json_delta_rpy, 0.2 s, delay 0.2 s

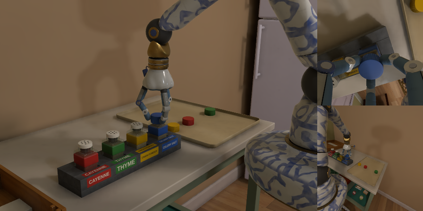R 456 210 110, 2 0 -100, -79 -61 -1, 40, tips 0 -27 146, 25 14 146, -24 15 146. Base. Camera -204 930 444, 64 -71 -29, -74 -67 0

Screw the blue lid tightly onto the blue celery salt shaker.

{"arm": {"grip": 0.37, "thumb": {"thumb_x": 0.0, "thumb_y": -5.1, "thumb_z": 0.1}, "index": {"index_x": 4.6, "index_y": 3.1, "index_z": 0.1}, "middle": {"middle_x": -3.3, "middle_y": 1.0, "middle_z": 0.5}}}
